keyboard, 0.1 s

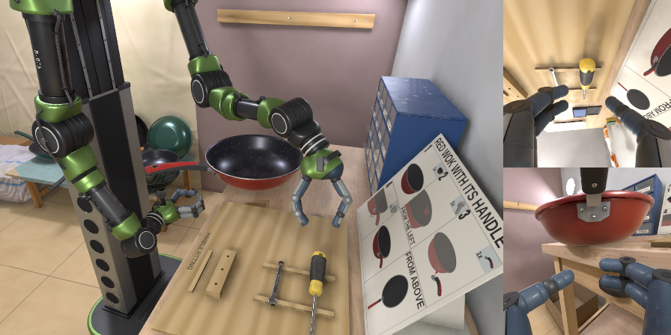R -156 577 840, 82 -18 54, 55 -1 -84, 30, tips 0 -24 129, 12 23 130, -12 23 130. L 155 428 538, -3 84 -54, 95 -14 -27, 50, tips 0 34 145, 12 -33 146, -12 -33 146. Base. Camera 1439, 1 49 87, 100 -2 0

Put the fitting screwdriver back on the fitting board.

esc
